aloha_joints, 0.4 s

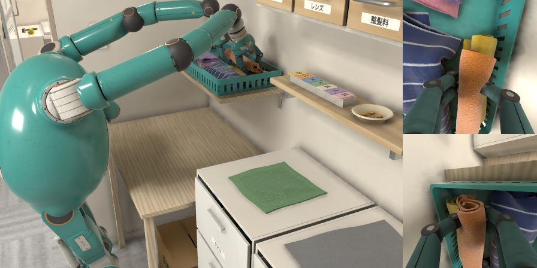R joints 111 35 -76 47 90 -79 -143, 685 -100 401, 44 7 -89, -90 1 -44, 6, tips 0 -13 145, 12 10 146, -12 9 146. L joints 122 24 -105 35 -65 72 34, 686 57 399, 43 -1 -90, 90 1 43, 8, tips 0 15 145, 12 -10 145, -12 -10 145. Torso joints 485. Base. Camera -68 -1414 868, 34 83 -43, 92 -39 -3
[2.124, 0.423, -1.838, 0.616, -1.135, 1.265, 0.596, 0.06, 0.000, 0.015, 0.145, 0.012, -0.010, 0.145, -0.012, -0.010, 0.145, 1.938, 0.610, -1.329, 0.820, 1.567, -1.376, -2.501, 0.05, 0.000, -0.013, 0.145, 0.012, 0.010, 0.146, -0.012, 0.009, 0.146, 0.485, 0.000, 0.000, 0.000]

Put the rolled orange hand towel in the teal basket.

[2.090, 0.387, -1.831, 0.554, -1.127, 1.287, 0.563, 0.00, 0.000, 0.000, 0.138, 0.012, -0.001, 0.142, -0.012, -0.002, 0.142, 1.918, 0.584, -1.325, 0.780, 1.575, -1.389, -2.526, 0.00, 0.000, 0.001, 0.138, 0.012, 0.000, 0.142, -0.012, 0.000, 0.142, 0.485, 0.000, 0.000, 0.000]
